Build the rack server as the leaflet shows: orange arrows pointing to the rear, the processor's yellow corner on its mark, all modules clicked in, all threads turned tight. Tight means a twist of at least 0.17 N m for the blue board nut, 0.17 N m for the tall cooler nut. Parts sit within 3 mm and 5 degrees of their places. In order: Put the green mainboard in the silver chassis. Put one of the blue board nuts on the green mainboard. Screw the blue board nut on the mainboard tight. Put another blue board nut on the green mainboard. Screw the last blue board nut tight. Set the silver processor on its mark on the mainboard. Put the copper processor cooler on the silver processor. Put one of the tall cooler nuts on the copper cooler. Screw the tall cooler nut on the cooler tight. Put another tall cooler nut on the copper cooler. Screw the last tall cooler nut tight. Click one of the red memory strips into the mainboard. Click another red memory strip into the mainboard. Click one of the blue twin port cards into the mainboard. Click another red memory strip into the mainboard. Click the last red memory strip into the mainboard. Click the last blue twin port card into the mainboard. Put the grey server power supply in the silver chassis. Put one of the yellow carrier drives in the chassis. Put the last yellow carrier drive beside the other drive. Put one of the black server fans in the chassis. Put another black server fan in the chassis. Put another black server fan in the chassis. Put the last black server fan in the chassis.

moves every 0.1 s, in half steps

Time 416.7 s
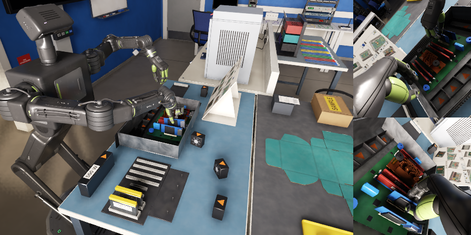C534 R501667491511599498528499596005t515537624i524556626m506557625r490543555l478542551e439612414 L481641548502600500416502554013t515467625i524439625m507439625r490460566l478461560e402609608

R497502497502502499500
R497506497504504499500
R496508495
R495506497
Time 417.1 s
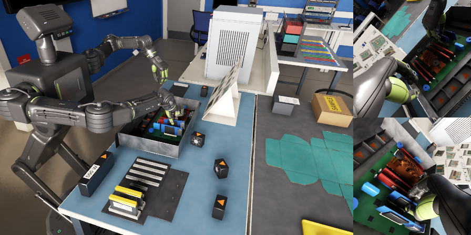C534 R501669490511599499530497595005t515537624i523556626m506557625r490543555l478542551e439614412 L481641548502600500416502554013t515467625i524439625m507439625r490460566l478461560e402609608

R497504497499502498500
R497500499
R498498501
hold
